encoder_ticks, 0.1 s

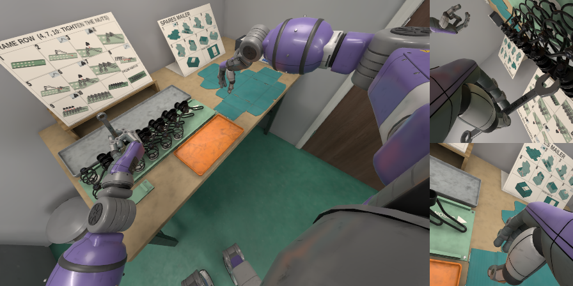R joints 100 63 -88 87 67 -48 32, 591 -355 172, -1 0 -100, 100 0 -1, 28, tips 15 25 125, 24 68 126, 6 68 125, -10 40 66. L joints 22 23 -34 118 -43 -23 -36, 517 78 197, 95 28 10, -29 96 6, 7, tips 13 -37 125, 22 -60 126, 4 -60 126, -10 -41 66. Torso joints 463. Base. Head -30 55. Camera 134 -35 560, 50 -29 -82, -50 -87 0
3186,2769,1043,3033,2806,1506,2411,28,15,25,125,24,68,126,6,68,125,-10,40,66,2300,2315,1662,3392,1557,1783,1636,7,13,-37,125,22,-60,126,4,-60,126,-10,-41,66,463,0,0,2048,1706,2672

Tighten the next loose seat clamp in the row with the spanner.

3186,2768,1043,3032,2805,1505,2411,28,15,24,124,24,68,126,6,68,125,-10,40,66,2158,2122,1881,3342,1409,2086,1757,0,15,-54,119,21,-51,123,4,-52,122,-10,-41,65,463,0,0,2048,1706,2672
